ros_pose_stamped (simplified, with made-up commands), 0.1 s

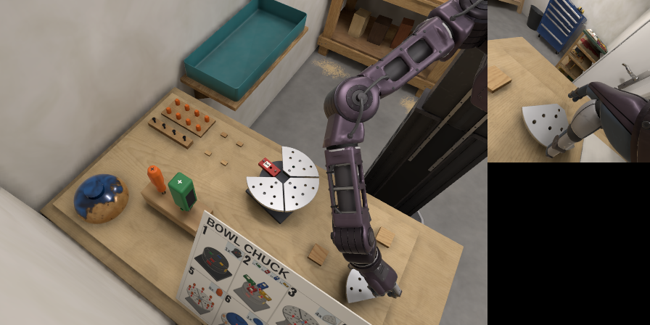R 524 -49 78, 0 2 -100, 1 100 2, 81, tips 13 -11 103, 20 89 104, 6 90 105, -8 34 56, -18 33 50. Base. Camera 821 -228 854, -43 -28 -86, -56 83 2
pose: {position: {x: 0.5242, y: -0.0486, z: 0.0782}, orientation: {x: -0.003, y: -1.000, z: -0.008, w: 0.001}}
gripper: {position: 0.0806}
thumb: {thumb_x: 0.0126, thumb_y: -0.0108, thumb_z: 0.1031}
index: {index_x: 0.0198, index_y: 0.0889, index_z: 0.1044}
middle: {middle_x: 0.0056, middle_y: 0.0898, middle_z: 0.1050}
ring: {ring_x: -0.0081, ring_y: 0.0340, ring_z: 0.0555}
little: {little_x: -0.0183, little_y: 0.0326, little_z: 0.0500}
base: {forward: 0.0000, left: 0.0000, turn_left: 0.000}

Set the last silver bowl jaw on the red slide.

pose: {position: {x: 0.5237, y: -0.0483, z: 0.0743}, orientation: {x: -0.003, y: -1.000, z: -0.008, w: 0.001}}
thumb: {thumb_x: 0.0128, thumb_y: -0.0105, thumb_z: 0.1033}
index: {index_x: 0.0198, index_y: 0.0890, index_z: 0.1046}
middle: {middle_x: 0.0055, middle_y: 0.0892, middle_z: 0.1050}
ring: {ring_x: -0.0081, ring_y: 0.0340, ring_z: 0.0556}
little: {little_x: -0.0182, little_y: 0.0326, little_z: 0.0500}
base: {forward: -0.0001, left: 0.0000, turn_left: 0.000}
